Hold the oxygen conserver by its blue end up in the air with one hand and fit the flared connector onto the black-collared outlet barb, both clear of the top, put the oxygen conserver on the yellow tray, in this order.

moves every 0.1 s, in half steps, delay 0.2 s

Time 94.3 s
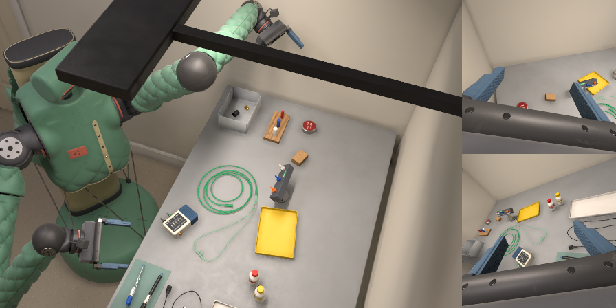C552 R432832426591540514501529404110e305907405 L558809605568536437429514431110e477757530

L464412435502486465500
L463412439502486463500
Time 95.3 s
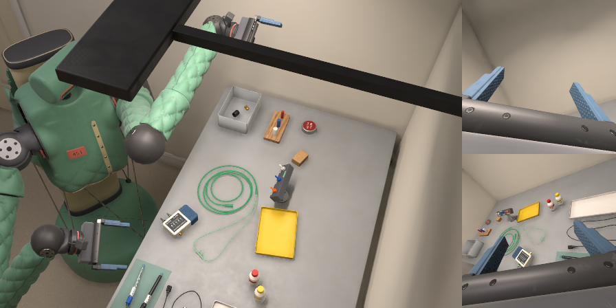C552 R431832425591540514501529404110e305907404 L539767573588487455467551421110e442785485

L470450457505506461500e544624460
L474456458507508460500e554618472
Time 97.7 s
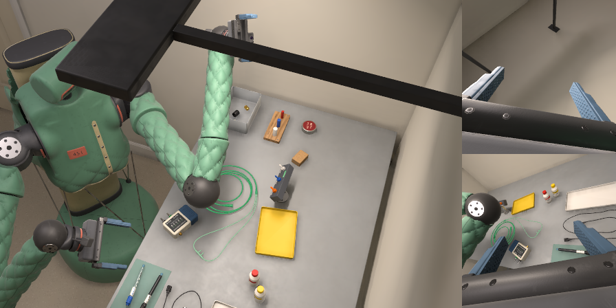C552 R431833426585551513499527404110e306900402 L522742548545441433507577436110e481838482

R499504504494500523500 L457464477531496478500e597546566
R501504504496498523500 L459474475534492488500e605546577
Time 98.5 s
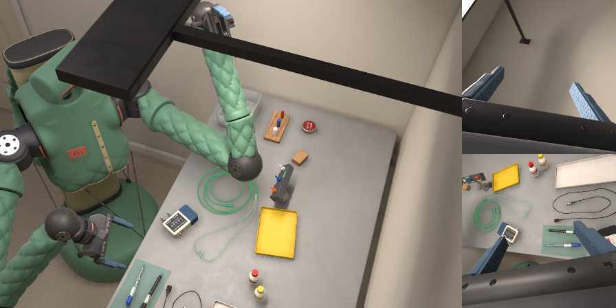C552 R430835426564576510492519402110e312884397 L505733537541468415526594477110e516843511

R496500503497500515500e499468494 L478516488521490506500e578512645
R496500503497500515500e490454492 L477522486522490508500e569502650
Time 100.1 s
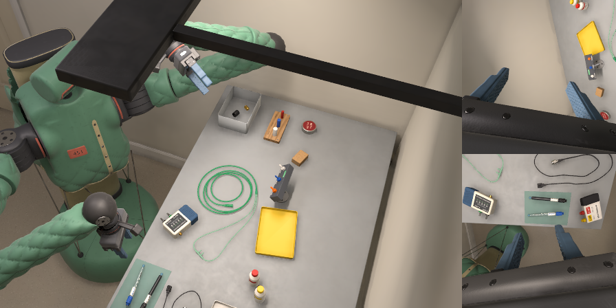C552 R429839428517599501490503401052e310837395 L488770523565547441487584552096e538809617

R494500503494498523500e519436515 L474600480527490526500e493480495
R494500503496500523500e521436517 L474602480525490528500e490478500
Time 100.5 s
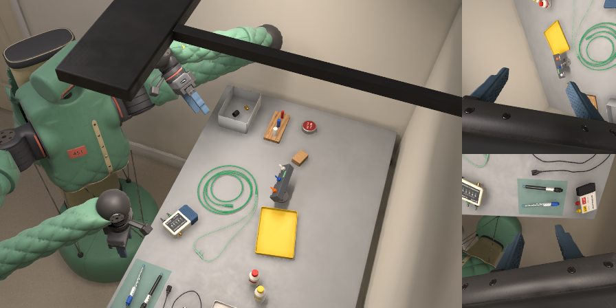C552 R428840429501600497492497400052e313823398 L483791519559569458469568566096e535802619

R523538528500500488500e503490504 L474608478519494529500e487476508
R528546532500498480500e503522493 L475608476516494532500e494488501
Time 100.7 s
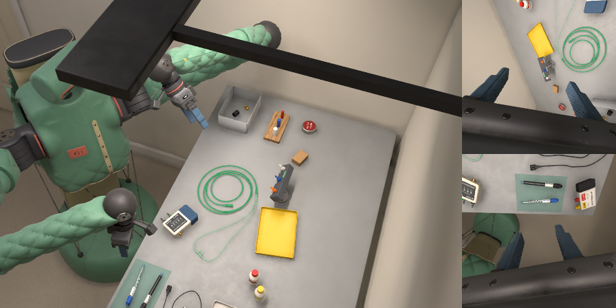C552 R429841430494600496492496400052e314816400 L481803516553578467459557571096e533799620

R530548533500498476500 L477608476512494534500e508512486
R531548535502498475500 L479608473510494535500
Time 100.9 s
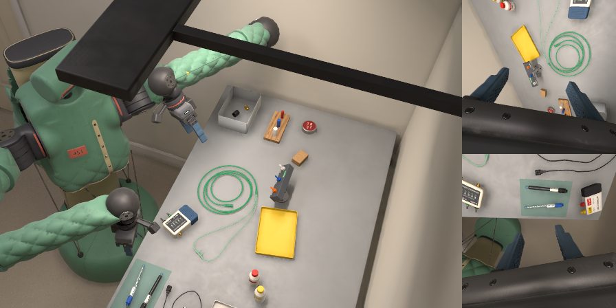C552 R432846433499600496492496400052e314813401 L478818514543587476450545574096e532796621

R531548535502498475500 L479606473506496533500
R531548535502498475500e512562486 L479606473504498534500
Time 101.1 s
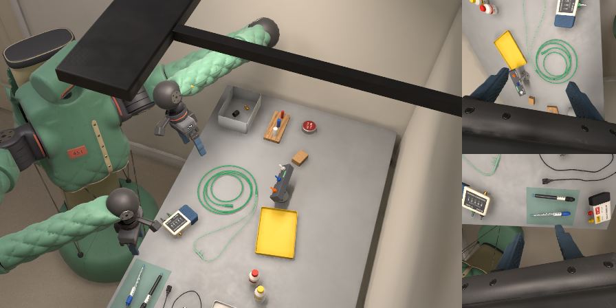C552 R436852437508600496492496400052e314816400 L476830511532593481443535575096e532796621

R531546535500498476500e512564486 L481606471500496535500
R529546536500498476500 L480604469496496535500
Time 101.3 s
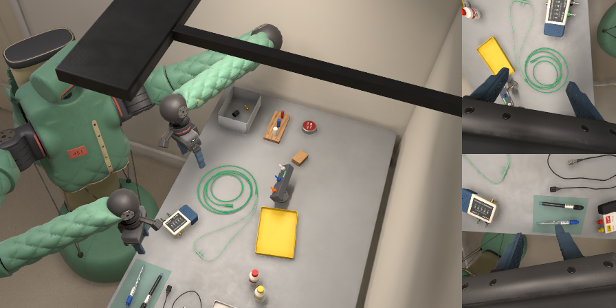C552 R439857440517599496492498400052e314820398 L474841508521597484438526574096e535801618

R529544536500496476500 L480602467492498536500e524566498
R529544536500496476500 L482602465488498537500e521568504
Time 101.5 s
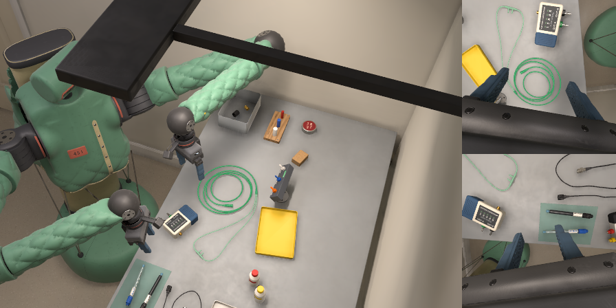C552 R442861443523597497493498400052e315827397 L473850505511598484435519574096e537807617

R528546534500498478500 L484600464486496535500e519570507
R528548534502498477500 L486596464482496536500e516576509
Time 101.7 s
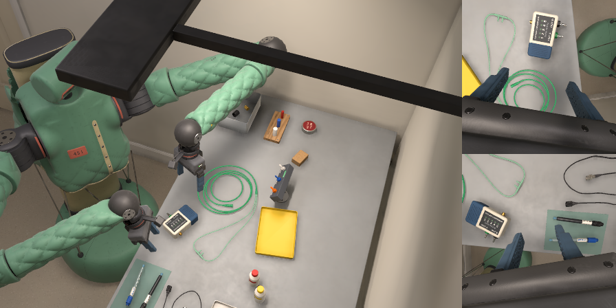C552 R446867448533594497494499400052e315831396 L470864501495598481432511572096e540814617

R528540532500498478500 L488584466483498531500
R521530525501498482500 L489564473484498525500
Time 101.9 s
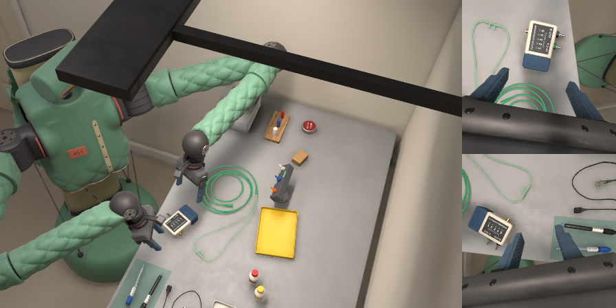C552 R449871450539592497495499400052e316835396 L469873498486597478430506571096e542821618

R511518516500498488500 L491538483489498516500
L495516493
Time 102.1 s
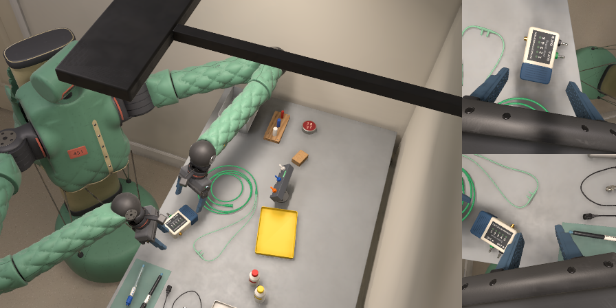C552 R452876454546589497495500400052e317840395 L468882494475593472429502570096e543828619

R498500502
hold
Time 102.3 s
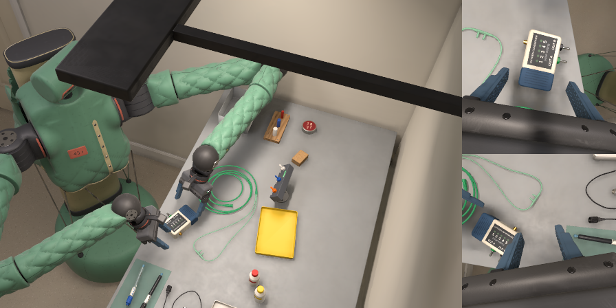C552 R454879456550587498496500400052e317842395 L467887492469590468428500569096e544832620

hold
hold
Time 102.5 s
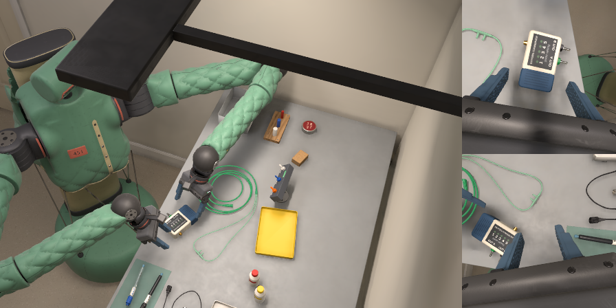C552 R454879456551586498496500400052e317843395 L467888492468589467428500569096e544833621

hold
R496496501 L496496499
R494494501 L491494497
hold
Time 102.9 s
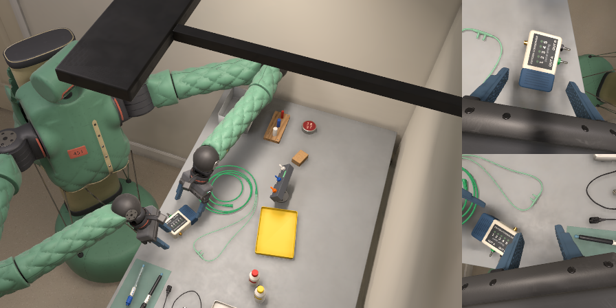C552 R454879456551586498496500400052e318843395 L467888492468589467428500569096e544833621

hold
hold
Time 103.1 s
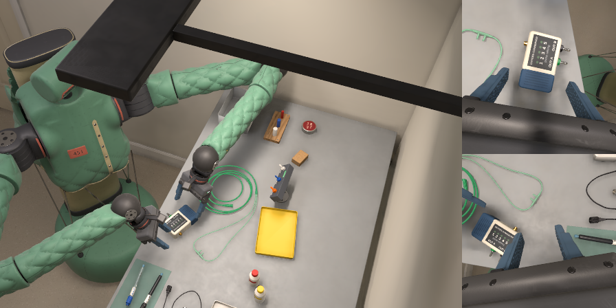C552 R454879456551586498496500400052e317843395 L467888492468589467428500569096e544832620

L498520500
L498542498500502500500
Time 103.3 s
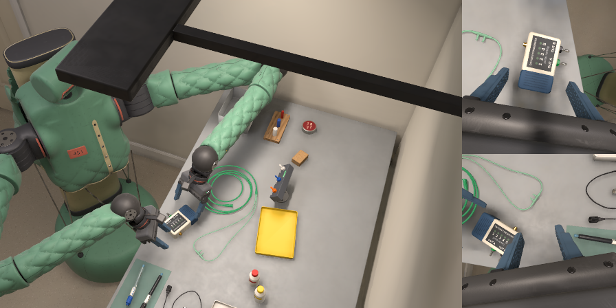C552 R454879456551586498496500400052e317843395 L466887491469589467428500569096e544832620

L498552498e506514489
L498546498
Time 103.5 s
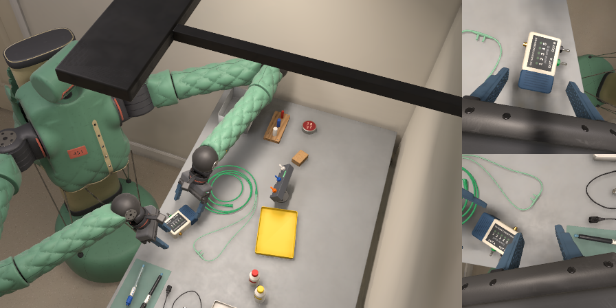C552 R454879456551586498496500400052e317843395 L467888491469589467428500569096e544833620

L496536501
L496526503
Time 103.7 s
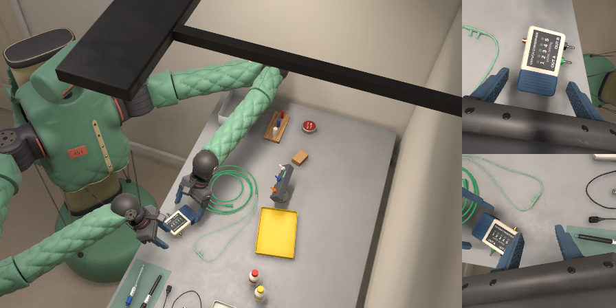C552 R454879456551586498496500400052e317843395 L467893491468589468429500570096e544834619

L498516502
L498506500
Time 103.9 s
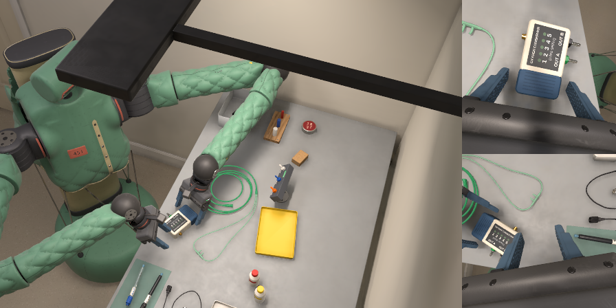C552 R454879456551586498496500400052e317843395 L466899491468589468429500570096e545836618

hold
hold
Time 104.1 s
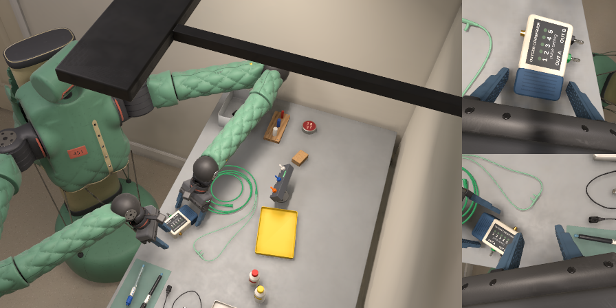C552 R454879456551586498496500400052e317843395 L467902491468589468429500570096e545837618

hold
L498498500500500500460
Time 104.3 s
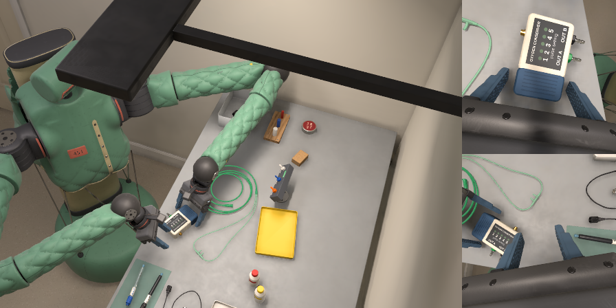C552 R454879456551586498496500400052e317843395 L466902491468589468429500570096e545837618

L498498500500500500460
L498496500500500500460
L498496500
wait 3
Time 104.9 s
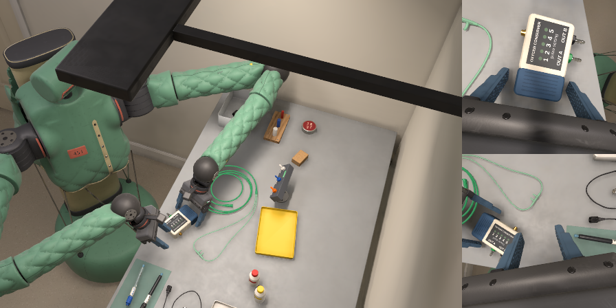C552 R454879456551586498496500400052e317843395 L467902491468589468429500570096e545837618

L498498500500500500460
L498498500500500500490
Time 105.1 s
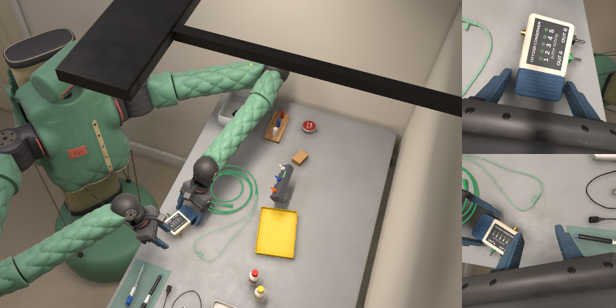C552 R454879456551586498496500400052e317843395 L467902491468589468429500570088e545837618

L498498500500500500490
L496482501500500500490
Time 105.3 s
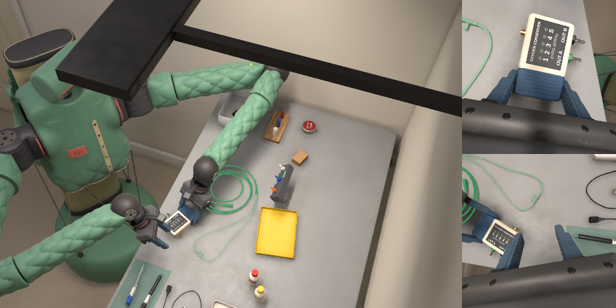C552 R454879456551586498496500400052e317843395 L467902491468589468429500570069e545837618

L496458501
L509434492500500498500
L529420479499500496500e497472494
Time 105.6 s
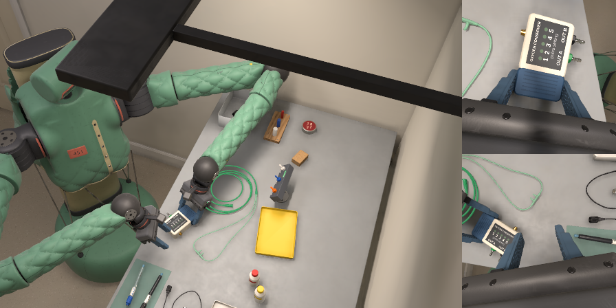C552 R454879456551586498496500400052e317843395 L467902491468589468429500570069e545837618

L550426461499500494500e497468482
L568446448499500494500e499478474
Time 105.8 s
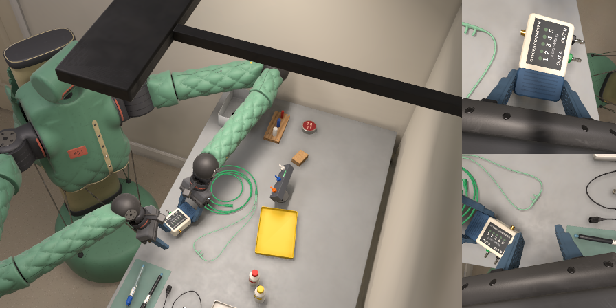C552 R454879456551586498496500400052e317843395 L467895491468589468429500570069e545835618

R510500508 L579462440499500494500e502488465
R527504528500502500500 L583470439499500492500e504492463
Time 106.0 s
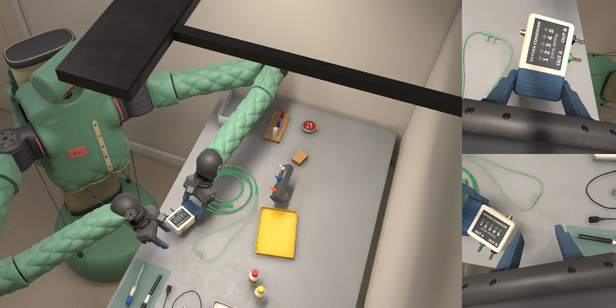C552 R454879456551586498496500400052e317843395 L471888488470590468429501570069e544831617

R547508549 L583470439498502490500e503486457
R564510566500502500500 L582468437498502490500e502484453
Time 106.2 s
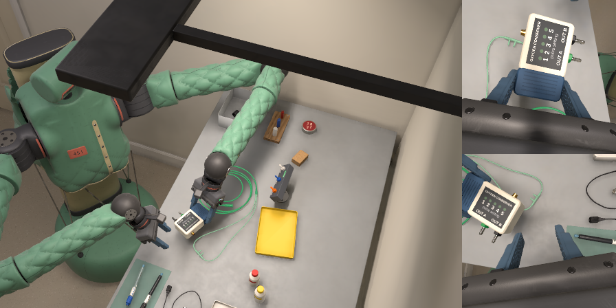C552 R454879456551586498496500400052e318843395 L481883480472591468429503570069e544829615

R574512572 L582468437499500492500e502488451
R574514576500502500500 L580468437499500492500e501490449
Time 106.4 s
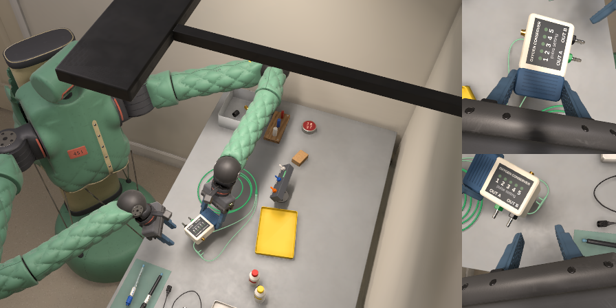C552 R458880460551586498495500400052e326842395 L488881475474591468429505571069e544828611

R574514574 L572470445499500492500e500488453
R577512578500502498500 L555474456e499490460
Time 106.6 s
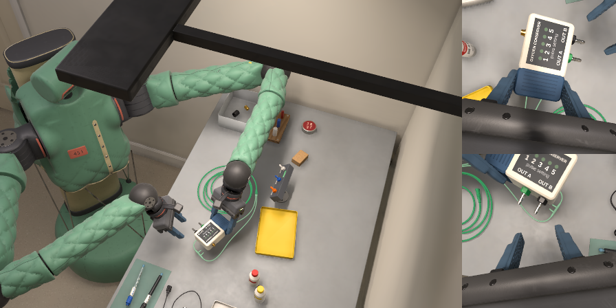C552 R465881467550586497495500400052e338842397 L497878469477592468430507571069e544826607

R577512578 L534482474497500496500
R577512578500502498500 L512490490
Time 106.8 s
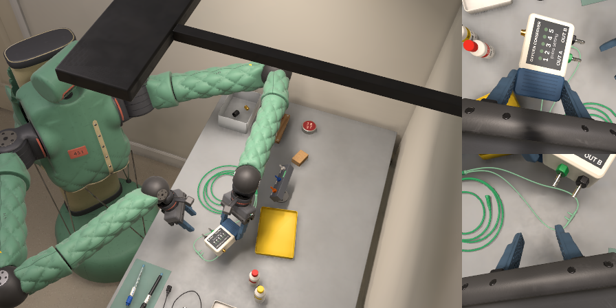C552 R473883475550587497494500400052e350841400 L506875462479592468430509571069e544825602

R574512574500504498500e604510547
R574512574e603508553 L496494501
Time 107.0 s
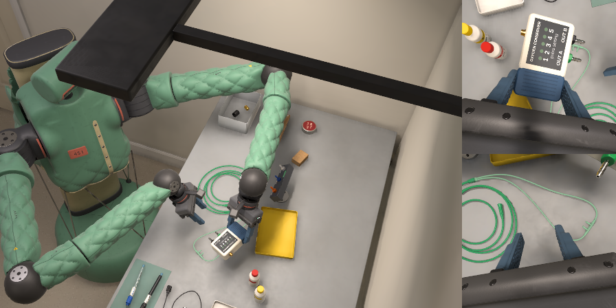C552 R484885485550586497494500400052e362842404 L512873458480593468431510571069e544824600

R566510566e585512546
R552508552e570512543
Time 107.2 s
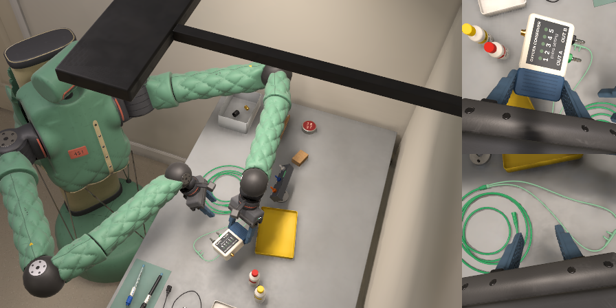C552 R493887493550586496492500400052e373842409 L513873457481593467431511571069e544824600

R530504531502502500500
R511500514
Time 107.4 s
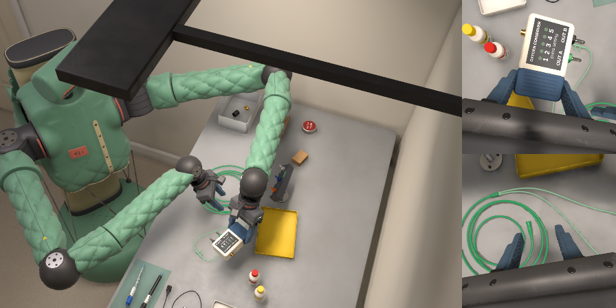C552 R500888500550586495492500400052e382842415 L513873457481593467431511571069e544823600

R501496504500500498500
hold
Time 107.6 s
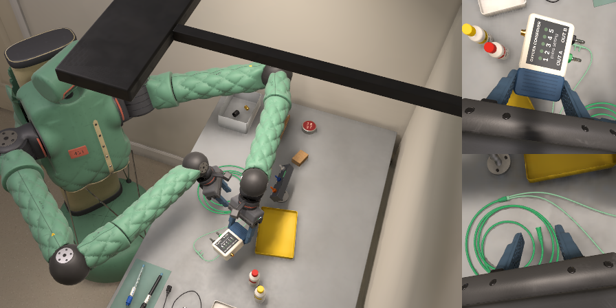C552 R504890504550586496491500400052e387843418 L513873457481593467431511571069e544824600

hold
R512518500500498500462 L498496500
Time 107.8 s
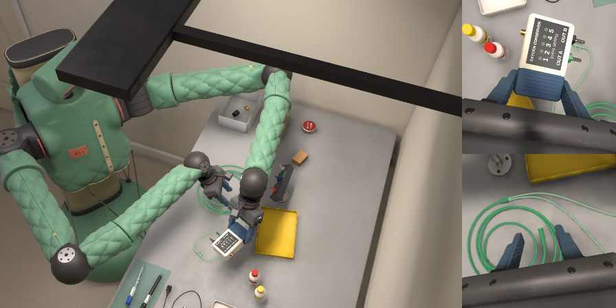C552 R505889504550586496491500400052e388843418 L512873457481593467431511571069e544823600

R526540499500496500500
R522548500
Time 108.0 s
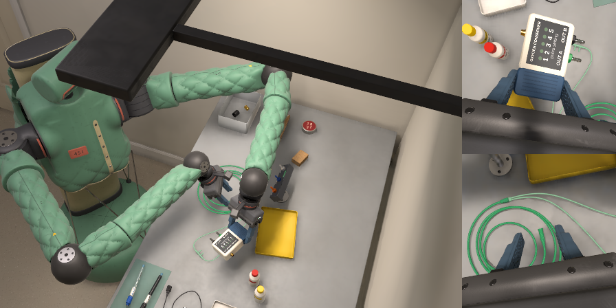C552 R505889504551586495491500400052e388843418 L512873458481593467431511571069e544824600

R508542501
R496528499
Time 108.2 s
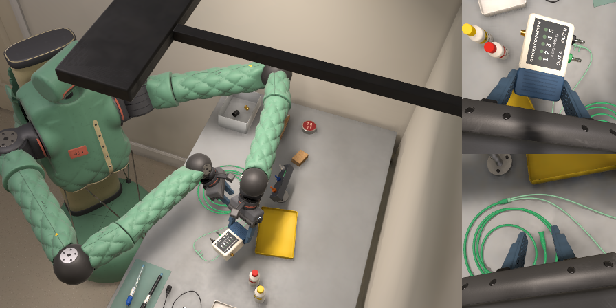C552 R506892504551586496492500400040e389845419 L513873458481593467431511571069e544824600

R492520499
R488516500
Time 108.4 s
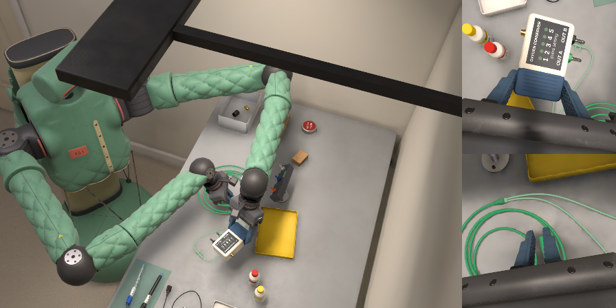C552 R509898504550586496493500400014e390849419 L513873457481593467431511571069e544824600

R486512502
R486504502
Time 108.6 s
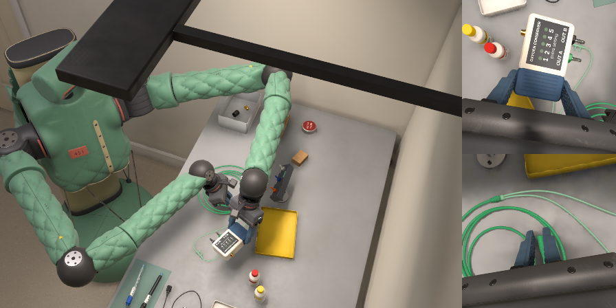C552 R508901504551586496493500400014e390850419 L512873457481593467431511571069e544823600

R484500503
R484498501
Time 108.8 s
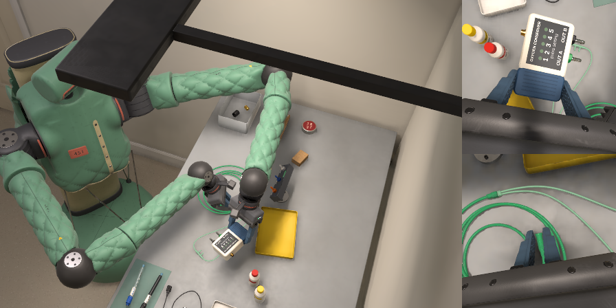C552 R507903504551586496493500400014e389851418 L512873457481593467431511571069e544824600

R486498500
R490498502
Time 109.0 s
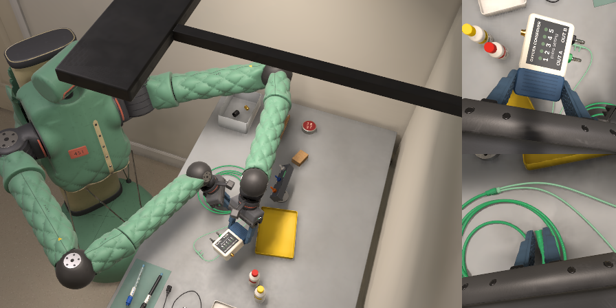C552 R506903504551586496493500400014e388851418 L513873457481593467431511571069e544824600

hold
hold
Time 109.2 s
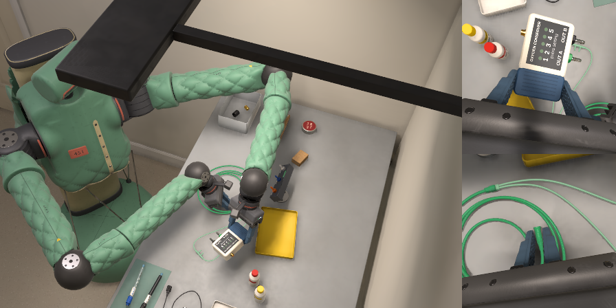C552 R505903504551586496493500400014e388852417 L513873457481593467431511571069e544824600

hold
R498498500500500500486
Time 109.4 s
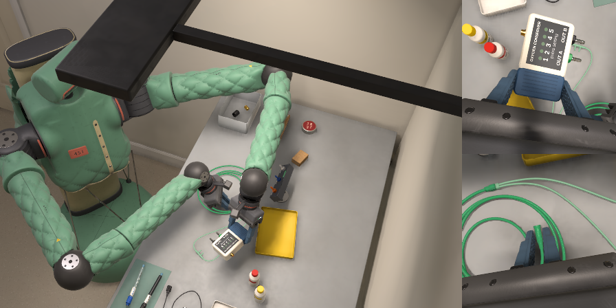C552 R504903504551586496493500400014e388852417 L513873457481593467431511571069e544824600

hold
R498498500
hold
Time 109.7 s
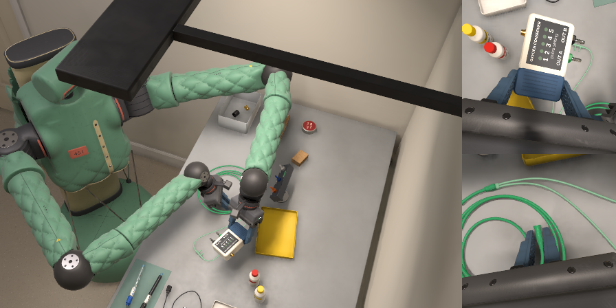C552 R504903504551586496493500400014e388852417 L513873457481593467431511571069e544824600

R498484500
R498456500e505478505
R492432489502506500500e491466495
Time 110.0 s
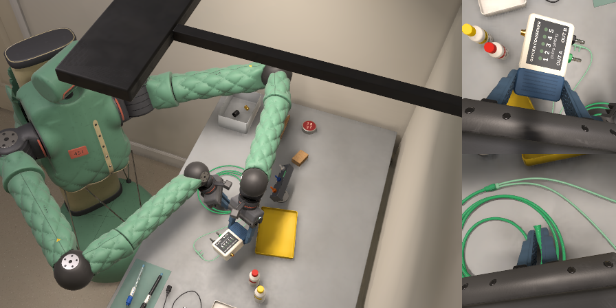C552 R504903504551586496493500400009e388852417 L513873457481593467431511571069e544824600

R480420467506516497500e473470484
R470428442509526494500e455484473
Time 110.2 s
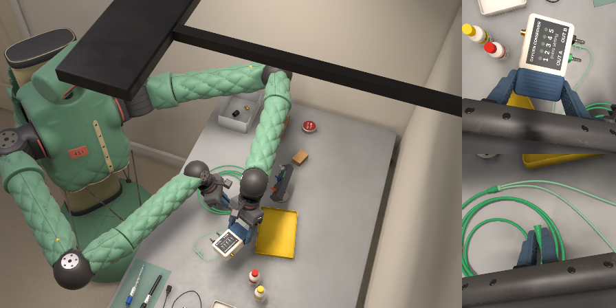C552 R504900504551586496493500400009e387849417 L513873457481593467431511571069e544824600

R465452427511532492500e441500464
R462466421511536492500
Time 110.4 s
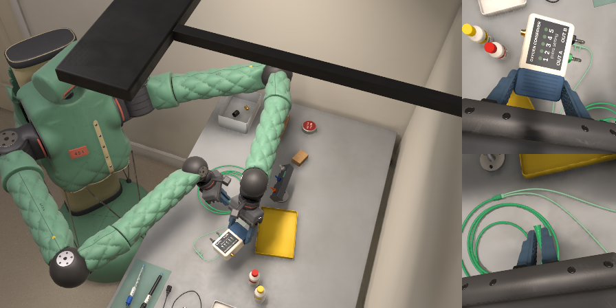C552 R503892501551586495488502401009e384845416 L513873457481593467431511571069e544824600

R462472421513538492500
R460476422513536492500
